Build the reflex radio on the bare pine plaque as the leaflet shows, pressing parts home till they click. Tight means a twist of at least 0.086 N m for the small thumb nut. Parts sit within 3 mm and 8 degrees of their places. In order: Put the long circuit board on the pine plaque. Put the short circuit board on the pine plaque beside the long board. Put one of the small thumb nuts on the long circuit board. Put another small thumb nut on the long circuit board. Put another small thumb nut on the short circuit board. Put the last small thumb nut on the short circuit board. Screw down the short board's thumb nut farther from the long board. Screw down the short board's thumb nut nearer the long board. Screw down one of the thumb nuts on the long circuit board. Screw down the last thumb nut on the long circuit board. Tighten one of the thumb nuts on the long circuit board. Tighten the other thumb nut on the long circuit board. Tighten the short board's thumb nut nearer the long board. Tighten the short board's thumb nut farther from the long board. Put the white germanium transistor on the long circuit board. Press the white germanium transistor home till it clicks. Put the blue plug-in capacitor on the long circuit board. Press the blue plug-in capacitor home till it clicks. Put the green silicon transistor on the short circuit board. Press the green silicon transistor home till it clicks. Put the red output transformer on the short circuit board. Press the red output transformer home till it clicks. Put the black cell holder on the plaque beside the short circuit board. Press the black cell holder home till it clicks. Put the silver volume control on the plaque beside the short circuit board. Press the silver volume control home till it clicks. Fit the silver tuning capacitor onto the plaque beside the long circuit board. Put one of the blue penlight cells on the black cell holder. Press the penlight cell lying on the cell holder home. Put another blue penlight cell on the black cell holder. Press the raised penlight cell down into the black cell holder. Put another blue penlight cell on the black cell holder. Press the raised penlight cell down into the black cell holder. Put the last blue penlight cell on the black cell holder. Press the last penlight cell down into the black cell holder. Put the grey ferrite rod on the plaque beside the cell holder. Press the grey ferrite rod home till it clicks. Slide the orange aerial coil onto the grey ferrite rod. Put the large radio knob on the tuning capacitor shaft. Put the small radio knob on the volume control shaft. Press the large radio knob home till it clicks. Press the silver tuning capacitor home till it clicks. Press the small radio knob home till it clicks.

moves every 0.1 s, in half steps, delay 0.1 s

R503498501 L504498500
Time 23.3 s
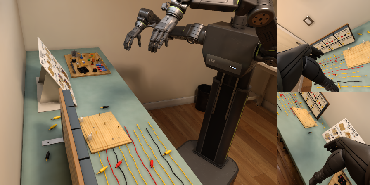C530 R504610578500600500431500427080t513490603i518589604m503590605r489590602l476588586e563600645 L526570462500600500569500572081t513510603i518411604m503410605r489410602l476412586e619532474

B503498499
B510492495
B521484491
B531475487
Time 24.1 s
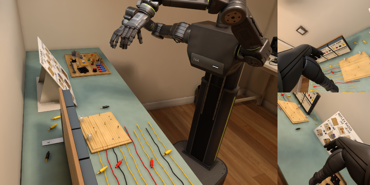C530 R477610584500600500426500432080t513490603i518589604m503590605r489590602l476588586e541600646 L492570467501600500574500568081t513510603i518411604m503410605r489410602l476412586e585532473

B549460478
B546463480
B541468482
B533474485
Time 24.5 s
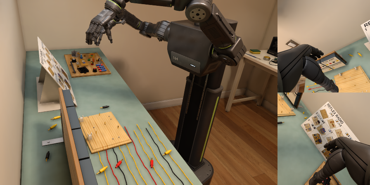C530 R454610591500600500422500437080t513490603i518589604m503590605r489590602l476588586e522600649 L461570473501600500578499563081t513510603i518411604m503410605r489410602l476412586e556532473

B524481489
B514490494
hold
hold
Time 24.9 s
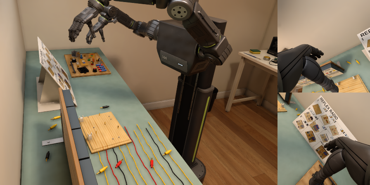C530 R446610594500600500421500439080t513490603i518589604m503590605r489590602l476588586e516600651 L451570476501600500579500561081t513510603i518411604m503410605r489410602l476412586e546531473

hold
hold
hold
hold
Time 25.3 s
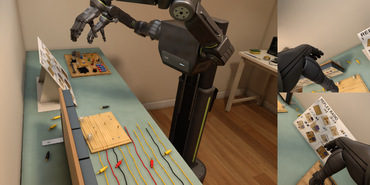C530 R447610594500600500421500438080t513490603i518589604m503590605r489590602l476588586e516600650 L453570476500600500579500561081t513510603i518411604m503410605r489410602l476412586e545532473

R504498498
hold
hold
hold
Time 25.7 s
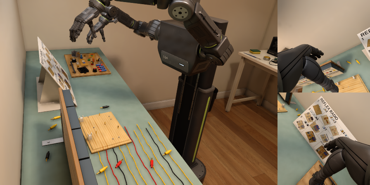C530 R447610593500600500421500438080t513490603i518589604m503590605r489590602l476588586e516600650 L452570476500600500579500561081t513510603i518411604m503410605r489410602l476412586e545532473

hold
hold
Ri499500500m500496500r500499500
Ri498500500m500476497r500485501l500495502
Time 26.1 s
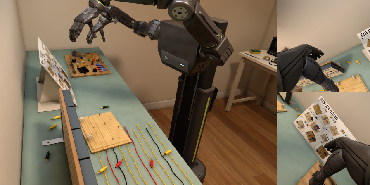C530 R447610593500600500421500438080t513490603i518589604m503589605r489590602l476588586e516600650 L452570476501600500579500561081t513510603i518411604m503410605r489410602l476412586e545532473

Ri496500500m501455480r501459492l502472506
Ri496500500m501454466r502447467l506450491
Rm501471462r502461457l506451467
Rr501483465l502472462
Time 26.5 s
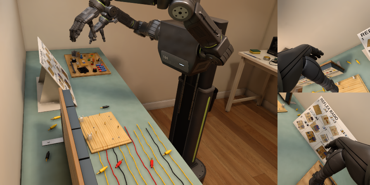C530 R447610593500600500421500438063t513490603i514589604m504542581r490541584l481549587e516600650 L452570476500600500579500561081t513510603i518411604m503410605r489410602l476412586e545532473

Rl501493474
Rm501500496r500499494l501501491
Rr500500495l501500496 L508498498
Rm500500499r500501497l500501497 L527496487500502500500e520492472
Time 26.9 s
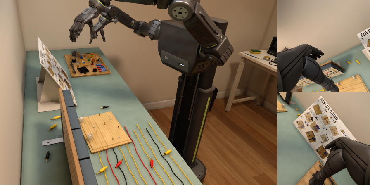C530 R447610593500600500421500438060t513489603i513588604m505537563r491533558l482532553e516600650 L452570476500600500579500561081t513510603i518411604m503410605r489410602l476412586e545532473

Rr500500498 L554496474500506500500e546482444
Rr500500499 L589514454500510500500e580472414
L618538437500514500500e607470396
L636558428500516500500e623478393
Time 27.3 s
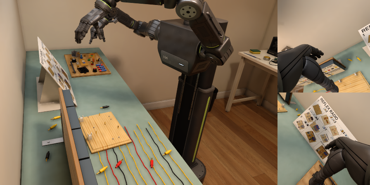C530 R447610594500600500421500438060t513489603i513588604m505537562r491533556l482533550e516600650 L460571471500600500581500559081t513510603i518411604m503410605r489410602l476412586e551529466

L644570427502516499500e629490396
L647574428502516499500e632504402
L647576428502516499500e633518408
L647578428501516497500e635544402
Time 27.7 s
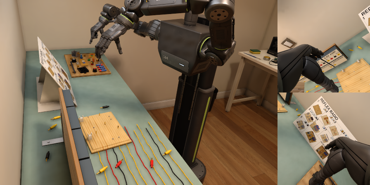C530 R447610593500600500421500438060t513489603i513588604m505537562r491533555l482533550e516600650 L482582460499600500586501552081t513510603i518411604m503410605r489410602l476412586e572526450

L646580426501516497500e638570401
L648580425501516497500e642600399
L646580426501516497500e649622409
L646578426499516498500e657640425
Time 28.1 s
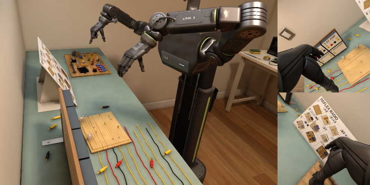C530 R447610593500600500421500438060t513489603i513588604m505537562r491533555l482533550e516600650 L504594448500600500590500544081t513510603i518411604m503410605r489410602l476412586e594535434

L646578426499516498500e664654448
L647578423499516498500e667662476
L647580423499516498500e665668506
L647580423501516497500
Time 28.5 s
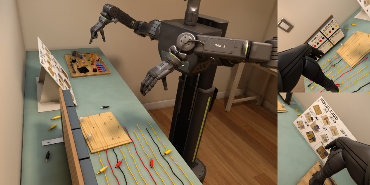C530 R447610593500600500421500438060t513489603i513588604m505537562r491533555l482533550e516600650 L527606436499600500594501535081t513510603i518411604m503410605r489410602l476412586e619558424

L647580423499516498500
L643578428499516498500
L636578431499514498500
L609578446500512496500
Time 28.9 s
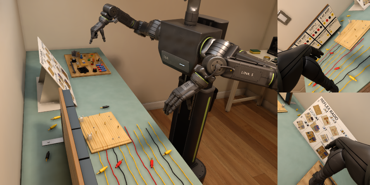C530 R447610593500600500421500438060t513489603i513588604m505537562r491533555l482533550e516600650 L549618425499600500596501527081t513510603i518411604m503410605r489410602l476412586e644584432

L581574460
L548556476
L525532488499502498500
hold
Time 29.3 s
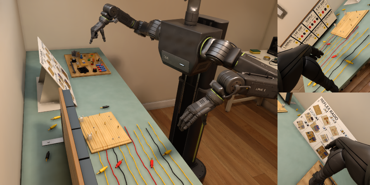C530 R447610593500600500421500438060t513489603i513588604m505537562r491533555l482533550e516600650 L561628419500600500597500523081t513510603i518411604m503410605r489410602l476412586e654595442

L504504498
hold
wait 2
R501502497
R497506490496496497500
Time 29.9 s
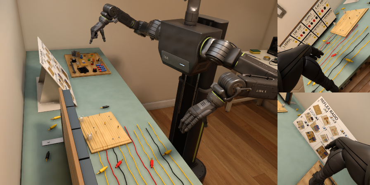C530 R447610593500600500421500438060t513489603i513588604m505537562r491533555l482533550e516600650 L562629418500600500597500522081t513510603i518411604m503410605r489410602l476412586e655596443

R494510483494494496500e486510494
R489516474490490494500e477516489
R484520463488486493500e471520487
R482524453485482492500e462520481
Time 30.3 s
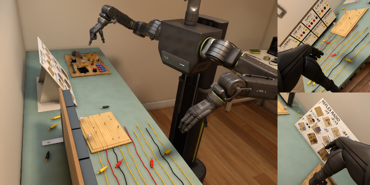C530 R446612590503600496424500435060t513489603i513588604m505537562r491533555l482533550e513601649 L562629418500600500597500522081t513510603i518411604m503410605r489410602l476412586e655596443

R479528444484480490500e456520479
R476530434484478490500e450520476
R475532427483474488500e443518470
R473532422484474490500e439514467
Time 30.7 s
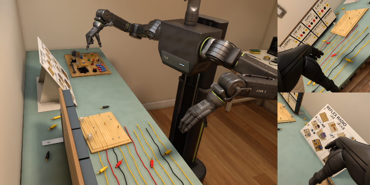C530 R443616581509599489431498428060t513489603i513588604m505537562r491533555l482533550e507604647 L562629418500600500597500522081t513510603i518411604m503410605r489410602l476412586e655596443

R471532418484472490500e436508465
R469530419485472492500e435502463
R467530420488474493500e434492461
R465528428492476493500e433484459
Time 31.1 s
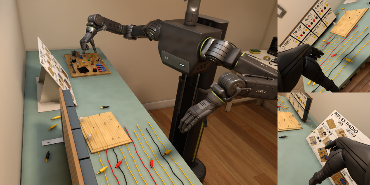C530 R438621568517597483443496418060t513489603i513588604m505537562r491533555l482533550e497605641 L562629418500600500597500522081t513510603i518411604m503410605r489410602l476412586e655596443

R461528439496480495500e437474462
R456528452498484496500e443466466
R450526471502488499500e450456471
R443524492505494502500e460452477
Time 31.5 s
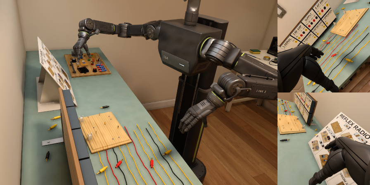C530 R432626558523596483452496412060t513489603i513588604m505537562r491533555l482533550e487601635 L562629418500600500597500522081t513510603i518411604m503410605r489410602l476412586e655596443

R435522518509502505500e467446483
R428520544511508508500e478442491
R424516571512516510500e487436500
R422514599512522512500e497440508
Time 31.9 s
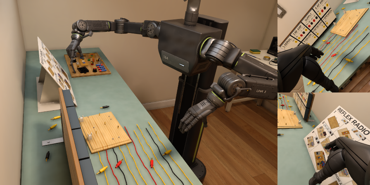C530 R422630560521597488453499412060t513489603i513588604m505537562r491533555l482533550e481593632 L562629418500600500597500522081t513510603i518411604m503410605r489410602l476412586e655596443

R423512625513526514500e510444515
R429510646513532514500e517448521
R438508664513534514500e523446524
R449508677513538514500e529452528
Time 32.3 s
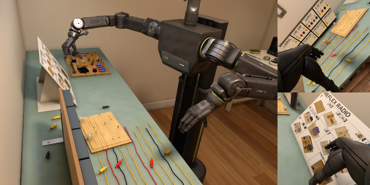C530 R409632579513599491440501420060t513489603i513588604m505537562r491533555l482533550e482584634 L562629418500600500597500522081t513510603i518411604m503410605r489410602l476412586e655596443

R460508687512540512500e535466530
R476514692512540512500e541484533
R492520691510540511500e544502534 Le501500502
R508528683508538507500e545508533
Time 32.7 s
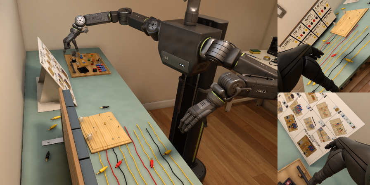C530 R402633608505600495425501434060t513489603i513588604m505537562r491533555l482533550e487578638 L562629418500600500597500522081t513510603i518411604m503410605r489410602l476412586e655596443

R519532669507536505500e542512531
R527538654506534504500e540514527
R531538636506530504500e537516524
R534538619505526502500e532516520
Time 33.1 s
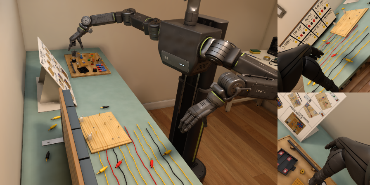C530 R404639638501600498412500452060t513489603i513588604m505537562r491533555l482533550e495580644 L562629418500600500597500522081t513510603i518411604m503410605r489410602l476412586e655597443

R534536601505522502500e529514517
R531532581503518501500e522514514
R528528562503514501500e518512509 Le500500500
R521520543502510499500e513510505
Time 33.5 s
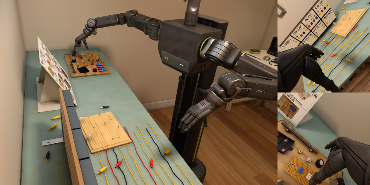C530 R409645652500600499408500462060t513489603i513588604m505537562r491533555l482533550e499582646 L562629418500600500597500522081t513510603i518411604m503410605r489410602l476412586e655597443

R512512525
R508504512500504500500
hold
R503498501
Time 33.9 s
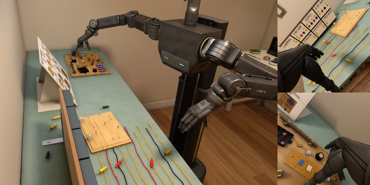C530 R411647655500600500407500464060t513489603i513588604m505537562r491533555l482533550e500583646 L562629418500600500597500522081t513510603i518411604m503410605r489410602l476412586e655597443

hold
hold
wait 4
R504528498t500504501i500495501
R504558498t500508501i500490497
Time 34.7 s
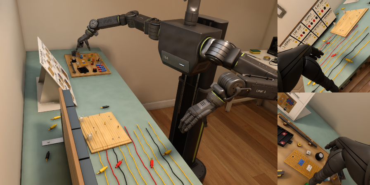C530 R411647655500600500407500464059t513490603i513586605m505537562r491533555l482533550e500583646 L562629418500600500597500522081t513510603i518411604m503410605r489410602l476412586e655597443

R504580498t500511496i500488492
R503580501503500501500t500512493i500492492
R503558501t500519497i500490502m500500499r500500499l501500499
Rt500499499i500502500m501500500r501500500l501500500
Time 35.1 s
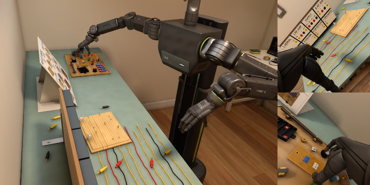C530 R411659655500600500407500464037t513506600i513573600m505537562r491533555l482533550e496587644 L562629418500600500597500522081t513510603i518411604m503410605r489410602l476412586e655597443

Rt500499496i500501497
Rt501511497i501487496m500500499r500500499l500500499
Rt500497498i500502498m499500500r499500500l500499500
Rt500503500i500497500l500499500
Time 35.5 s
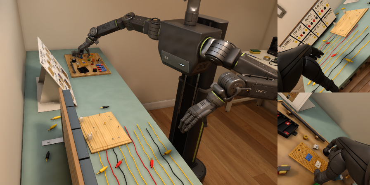C530 R411661655500600501407500464028t513511599i513567599m505537562r492533555l482533550e496587644 L562629418500600500597500522081t513510603i518411604m503410605r489410602l476412586e655597443

Rt499490499i499508498m500500501r500500501l500500501
Rt500503500i500497499l500501500e505510502
Rt501519497i502483495m501500498r500501498l500501498e509522505
Rt500502499i500499500m500499500r500501500l501500500e516532505
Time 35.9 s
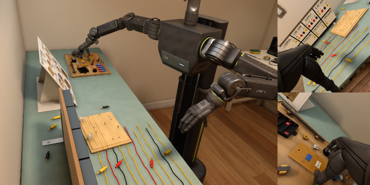C530 R411661655500600501407500464033t513507599i513569597m505537562r492533555l482533550e496587644 L562629418500600500597500522081t513510603i518411604m503410605r489410602l476412586e655597443

Rt501509498i501493499m500500498r500500499l500500499e518538505
Rt500487498i499514501m500500501r500500501l500500501e515542504
Re516546501
Rr500500501e513550498
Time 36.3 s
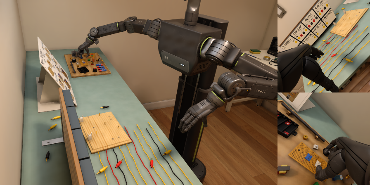C530 R411661655500600501407500464031t513509596i513570597m505537562r492534555l482533550e499594645 L562629418500600500597500522081t513510603i518411604m503410605r489410602l476412586e655597443

Re511554495
Re509556491
Re506562486
Re503560483
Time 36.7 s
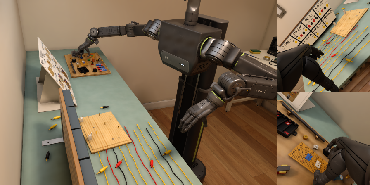C530 R411661655500600501407500464038t513505595i513574597m505537562r492534555l482533550e501600644 L562629418500600500597500522081t513510603i518411604m503410605r489410602l476412586e655597443

R501516497499500498500e496554478
R500538496
R500552496497500499500
R500554496
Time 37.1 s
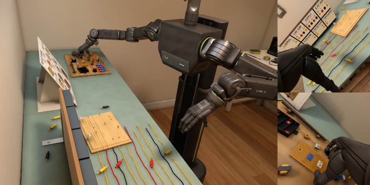C530 R411665655500600500407500464038t513505595i513574597m505537562r492534555l482533550e500610640 L562629418500600500597500522081t513510603i518411604m503410605r489410602l476412586e655597443

R501540497
hold
hold
hold
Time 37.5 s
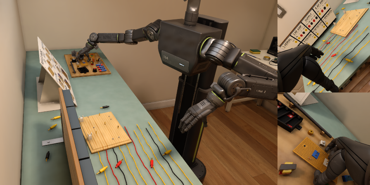C530 R411670655500600499407500464038t513505595i513574597m505537562r492534555l482533550e499613639 L562629418500600500597500522081t513510603i518411604m503410605r489410602l476412586e655597443

hold
R500502500t500503497i500496496
R500504500t500505496i500495495
Rt500505496
Ri500496498
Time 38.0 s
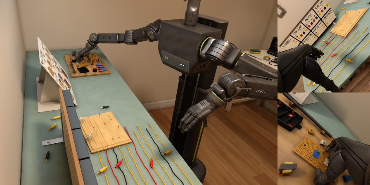C530 R411671655500600499407500464033t513508593i513570593m505537562r492534555l482533550e498613638 L562629418500600500597500522081t513510603i518411604m503410605r489410602l476412586e655597443

R503500501t499502500i500498501
R503498501t499504501i500496501m500500498r500500498l500500498
R503494501m500500497
R503488501t500504499i501496499r500500497
R501482502i501496499m500500497l501500498
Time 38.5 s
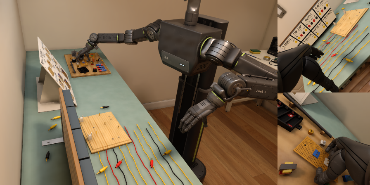C530 R411670655500600499407500464029t513510592i513569593m505537560r492534553l482533548e499613639 L562629418500600500597500522081t513510603i518411604m503410605r489410602l476412586e655597443

R500474500i501496499m500500497r500500498
R502466499t500504500i500495499r500500498l501501498
R502460499t500505500i500494499m500500497r500500498l500500498
R502468499t501508499i501492497r500500498
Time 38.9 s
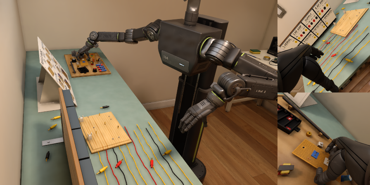C530 R411666655500600499407500464030t513510592i513568593m505537557r492534551l482534546e500611640 L562629418500600500597500522081t513510603i518411604m503410605r489410602l476412586e655597443

Rt501508498m500500498r500500498l500500498
Rm500500498r500501498
Rl500501498
Rm500501498r500501499
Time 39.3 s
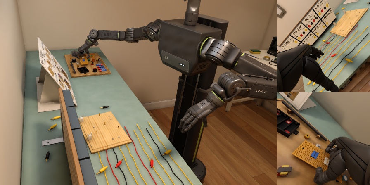C530 R411664655500600499407500464030t514510592i513569592m505537554r492534549l482534544e500610641 L562629418500600500597500522081t513510603i518411604m503410605r489410602l476412586e655597443

hold
R502492499
R502464499r500501499l500501499
R502430499
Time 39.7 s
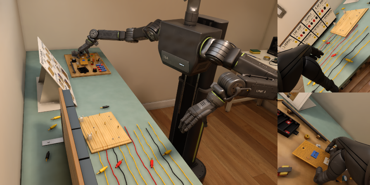C530 R411663655500600499407500464030t514511592i513569592m505538553r492535548l482534543e500610641 L562629418500600500597500522081t513510603i518411604m503410605r489410602l476412586e655597443

R502396499
R502378499
R502378499
R502394499
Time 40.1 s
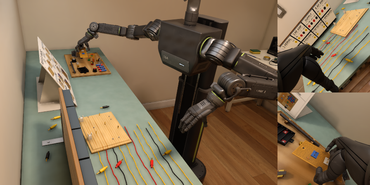C530 R411646655500600499407500464030t514511592i513569592m505538553r492536547l482535542e502604644 L562629418500600500597500522081t513510603i518411604m503410605r489410602l476412586e655597443

R502428499
R502460499
hold
hold
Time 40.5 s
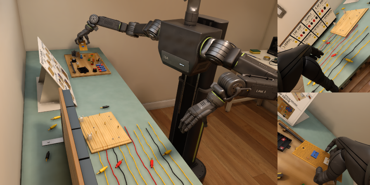C530 R411637655500600499407500464030t514511592i513569592m505538553r492536547l482535542e502601645 L562629418500600500597500522081t513510603i518411604m503410605r489410602l476412586e655597443

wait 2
R502502499e499508498 L502504499
R502516499e496522497 L502518499e500518500
R502534499e496538497 L502536499e500534500
R503552501e497548499 L502554499e501546502
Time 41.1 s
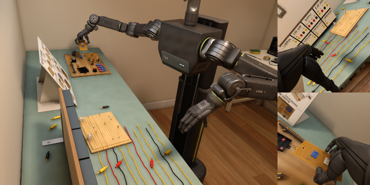C530 R411637655500600499407500464030t514511592i513569592m505538553r492536547l482535542e502602645 L562630418500600500597500522081t513510603i518411604m503410605r489410602l476412586e655597443

R500558500e499552498 L502560499e501550502
R500556500e497550499 L502558499e501550502
R502550499e498548501 L503550501e500548500
R502542499e498548501 L503544501e500550500
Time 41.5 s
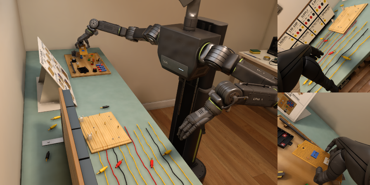C530 R411647655500600499407500464030t514511592i513569592m505538553r492536547l482535542e502611644 L562640418500600500597500522081t513510603i518411604m503410605r489410602l476412586e655607444

R503530501e498542501 L503530501e499544498
L502516499
hold
R502500499
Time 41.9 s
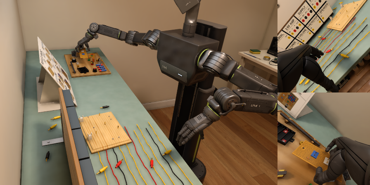C530 R411652655500600499407500464030t514511592i513569592m505538553r492536547l482535542e502617645 L562644418500600500597500522081t513510603i518411604m503410605r489410602l476412586e655612443

hold
hold
R514492464501490497500
R525486428501482497500e529498515
R539488385503472496500e542490522
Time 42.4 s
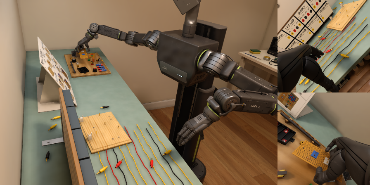C530 R411652652501600500407501462030t514511592i513569592m505538553r492536547l482535542e503617645 L562644418500600500597500522081t513510603i518411604m503410605r489410602l476412586e655612443

R552494356502466495500e544492521
R559502339501460493500
R561504330498458492500t499507499r499501499
R562506327498458492500
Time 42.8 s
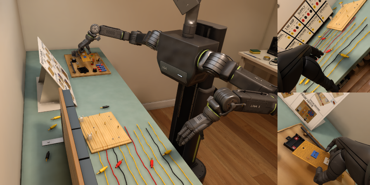C530 R417651634502600502414503449030t514511592i513569592m505538553r492536547l482535542e508616648 L562644418500600500597500522081t513510603i518411604m503410605r489410602l476412586e655612443

R562506327498458492500e496494500
R562506327498456492500e482492495
R562506327498456492500e466488490
R562506327497456490500e453478485
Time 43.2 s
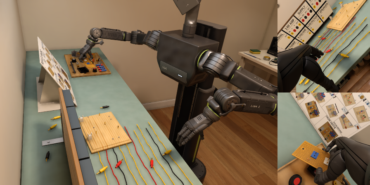C530 R428652604506600503430507429030t513510592i513569592m505538553r491536547l481535542e507614648 L562645418500600500597500522081t513510603i518411604m503410605r489410602l476412586e655612443

R562506327497458490500e441470480
R562506327497458490500e429460473
R561506330497458490500e414444462
R561506330496458491500e404432449
